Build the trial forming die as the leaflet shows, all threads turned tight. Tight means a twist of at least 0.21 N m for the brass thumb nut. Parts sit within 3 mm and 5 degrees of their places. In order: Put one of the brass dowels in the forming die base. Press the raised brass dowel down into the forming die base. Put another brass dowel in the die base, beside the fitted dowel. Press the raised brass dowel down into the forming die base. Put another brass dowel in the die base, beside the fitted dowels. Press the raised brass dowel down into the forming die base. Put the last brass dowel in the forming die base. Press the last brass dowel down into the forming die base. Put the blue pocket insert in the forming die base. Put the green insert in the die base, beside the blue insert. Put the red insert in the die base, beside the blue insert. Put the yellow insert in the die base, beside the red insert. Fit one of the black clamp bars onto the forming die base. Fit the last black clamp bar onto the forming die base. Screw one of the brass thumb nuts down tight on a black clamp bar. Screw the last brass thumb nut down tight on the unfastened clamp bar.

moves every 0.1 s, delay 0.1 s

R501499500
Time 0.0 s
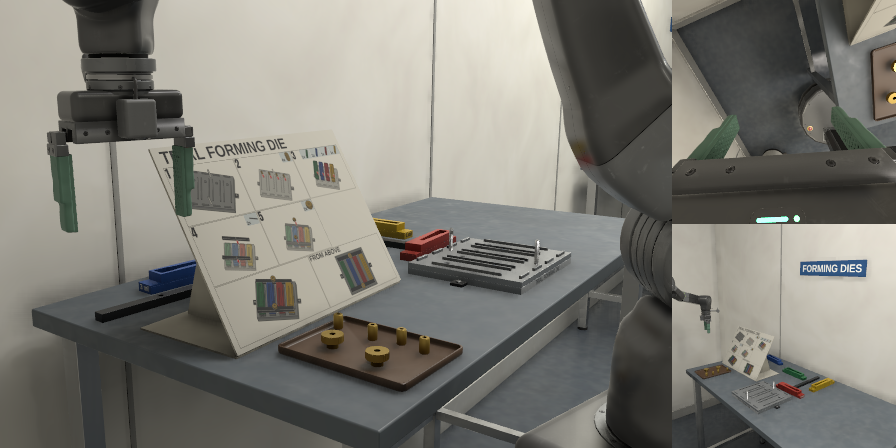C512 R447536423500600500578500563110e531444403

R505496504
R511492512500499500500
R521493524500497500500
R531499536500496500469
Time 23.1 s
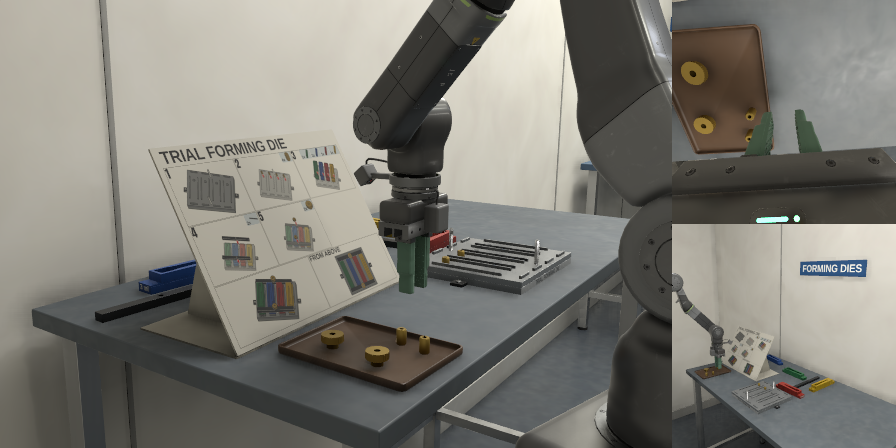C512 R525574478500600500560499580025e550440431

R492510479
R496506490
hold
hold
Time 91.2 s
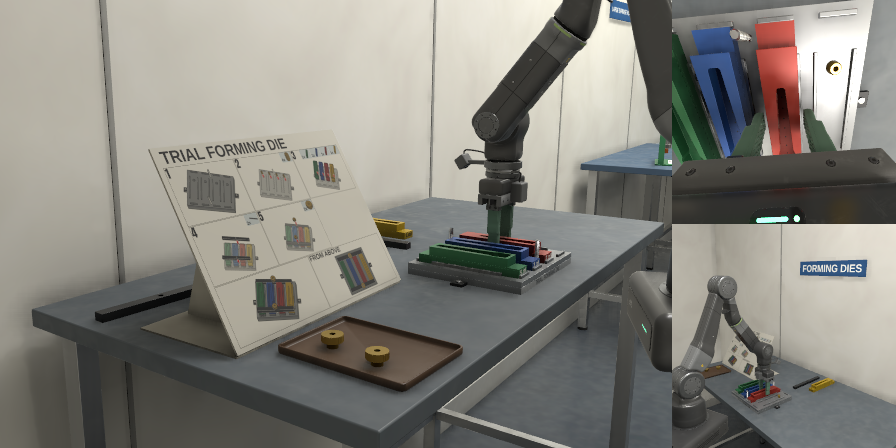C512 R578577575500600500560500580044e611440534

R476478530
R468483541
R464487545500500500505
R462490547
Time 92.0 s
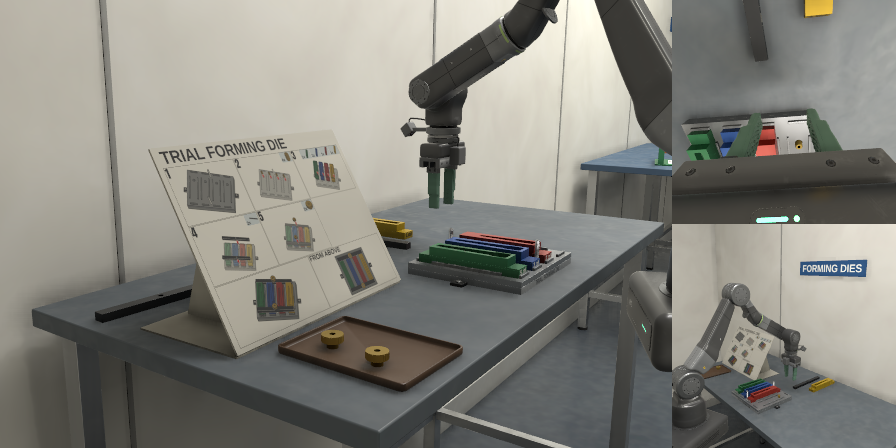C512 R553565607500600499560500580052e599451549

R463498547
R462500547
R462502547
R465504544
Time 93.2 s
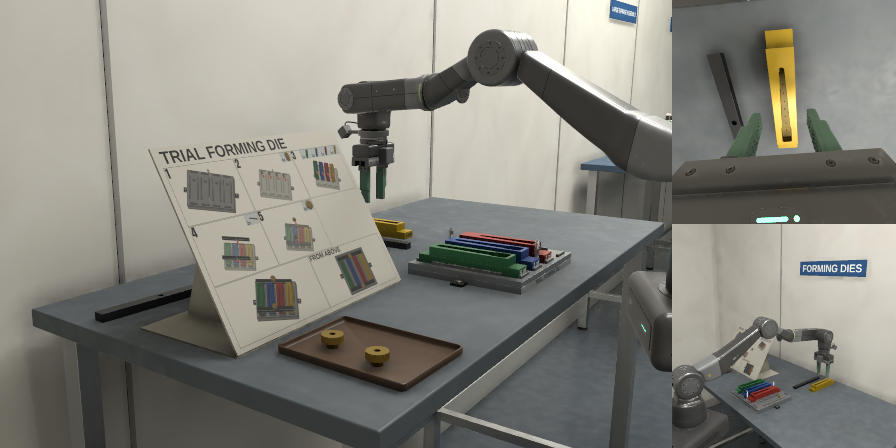C512 R522570647500600500559500581052e577491575

hold
hold
R500498498
hold
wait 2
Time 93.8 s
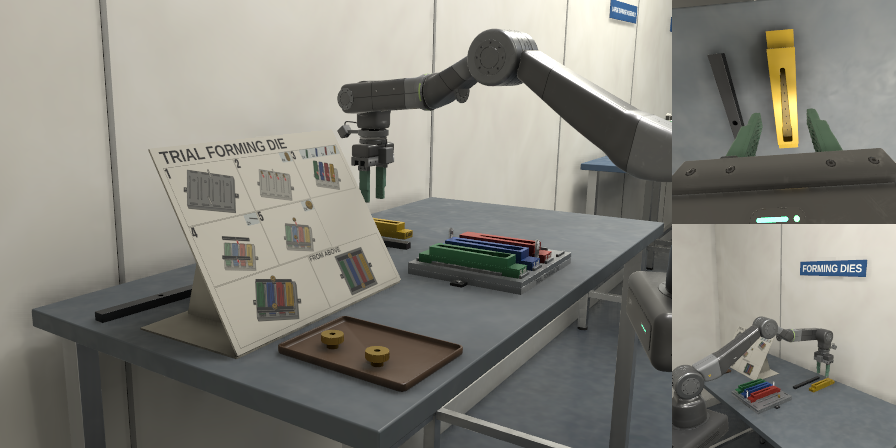C512 R522570647500600500559500581052e577491575

R501505499
R501513499500501500500
R501519500
R501522500
R501522499
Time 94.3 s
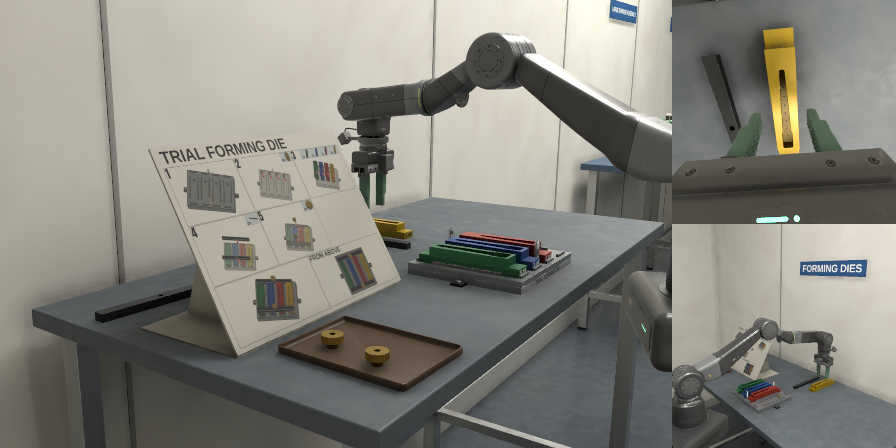C512 R522576647500600500560500580052e576494576

R501519498
R501514499
R501509499
hold
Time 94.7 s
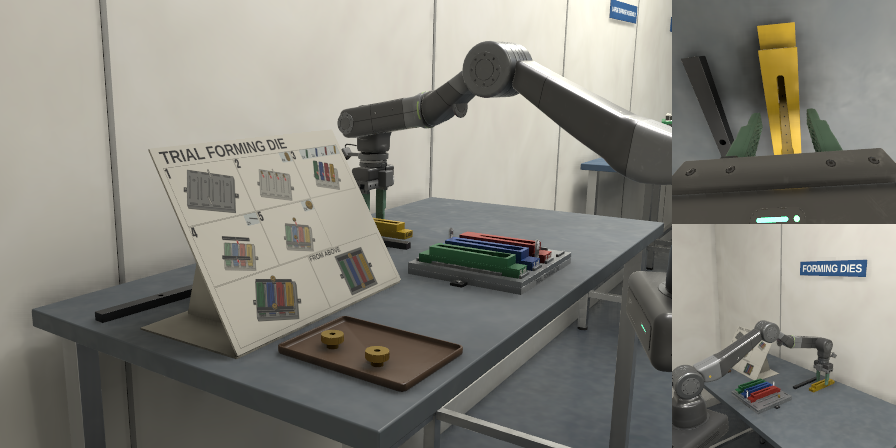C512 R522584647500600500560500580052e575497577

hold
hold
R500499499500500500460
R500499499500500500460
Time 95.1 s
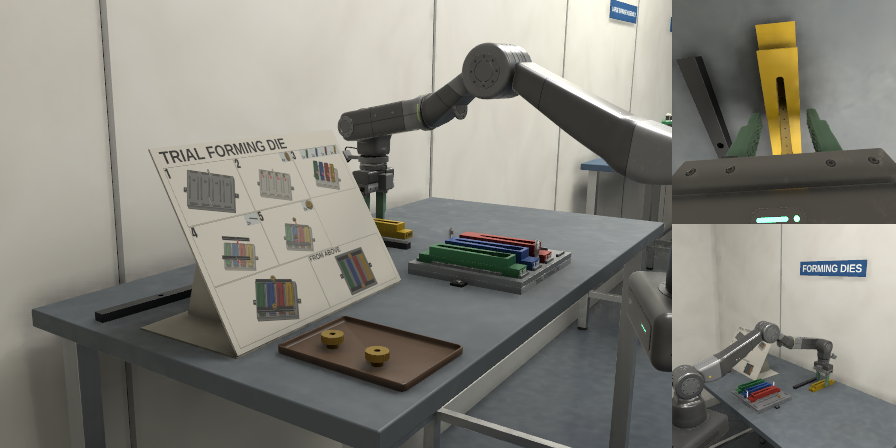C512 R522585647500600500560500580052e575497577

R501499499500500500460
R501499499501500500460
R501499498501500500490
R501499498500500500490
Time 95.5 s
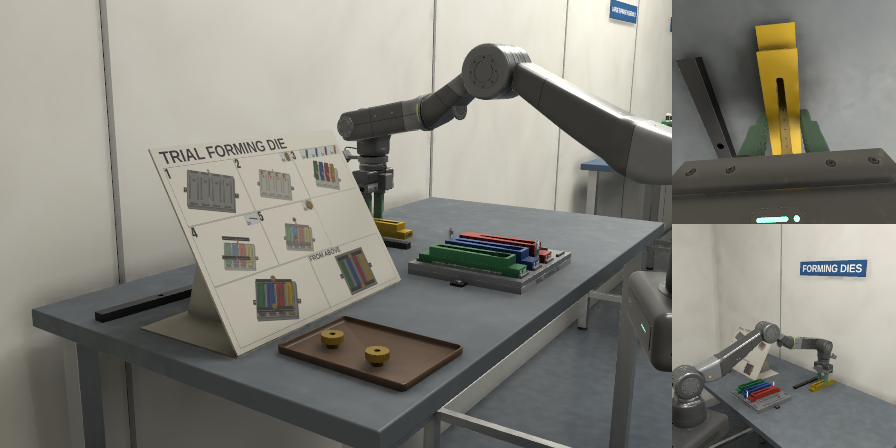C512 R522585647500600500560500580035e575497577

R501499499500500500490
hold
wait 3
R506490494
R513480487
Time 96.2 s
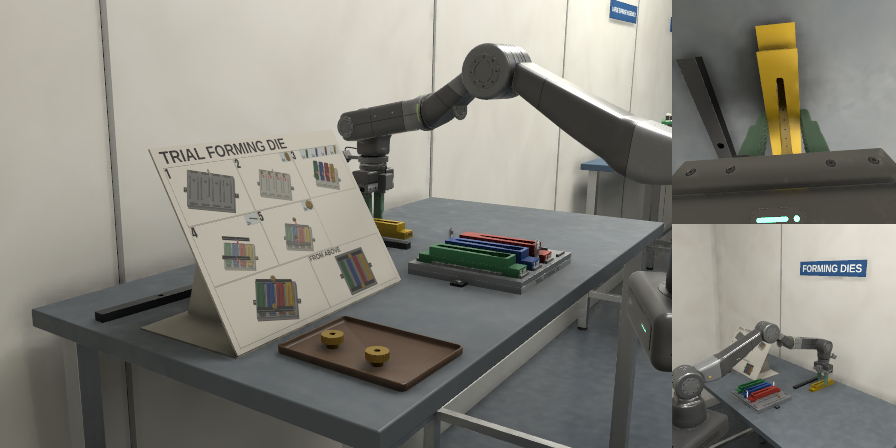C512 R522585647500600500560500580035e575497577

R526472476
R538472465
R546477458
R548483456
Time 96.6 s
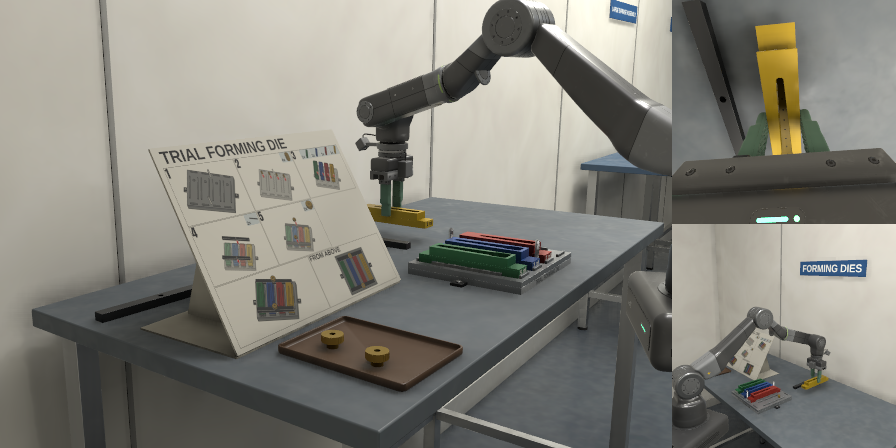C512 R537574633500600501560500580035e586472567

R549488455
R549490455
R549491454
R549493454
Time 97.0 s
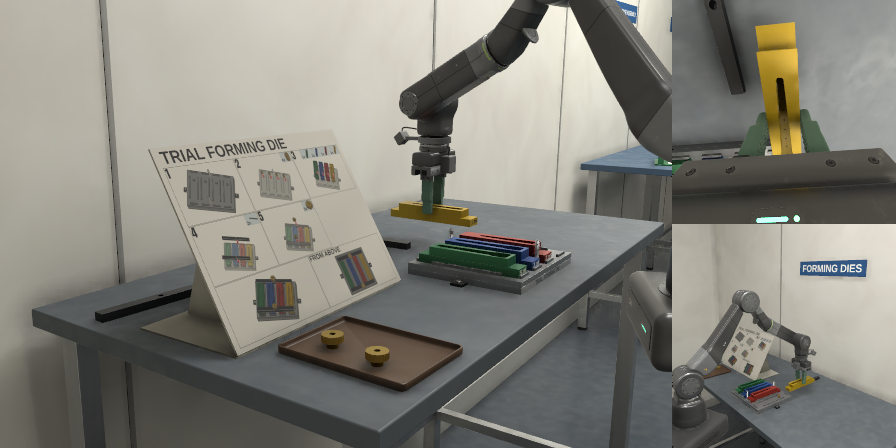C512 R555571616500600500560500580035e596457558

R549496455
R549499455
R546501458
R541504462
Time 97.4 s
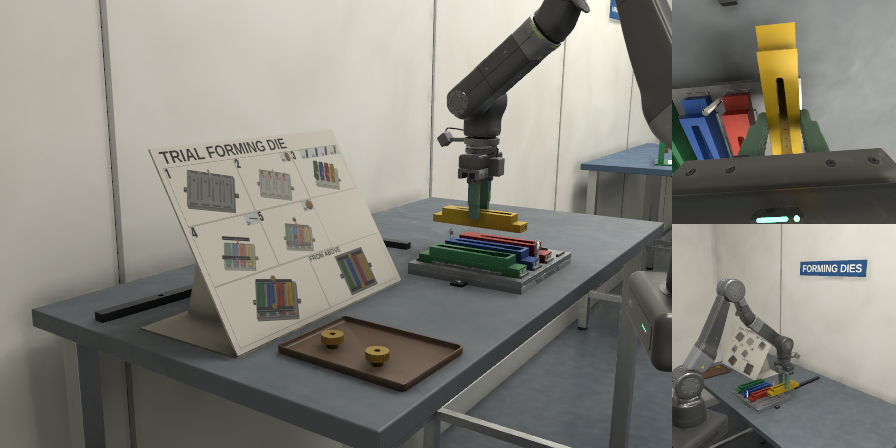C512 R578571595500600500560500580035e612443543

R530508472
R519509482
R509505492
R503501497
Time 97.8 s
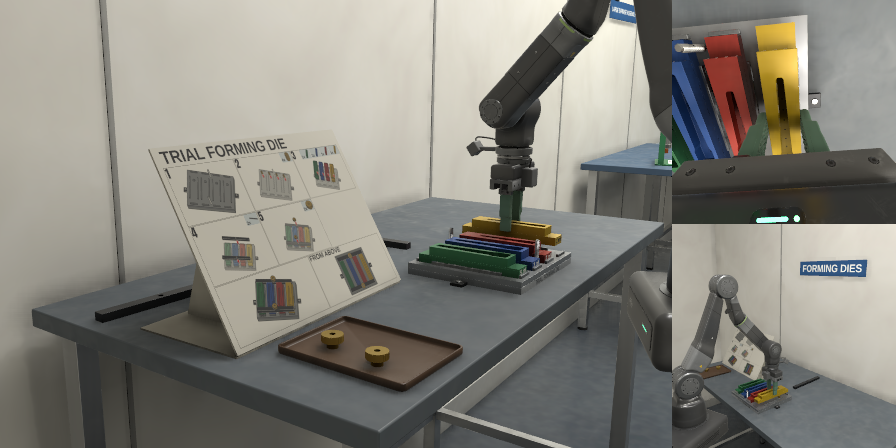C512 R587575587500600500560500580035e615441540

hold
R500498499
hold
R501501499
R501504499
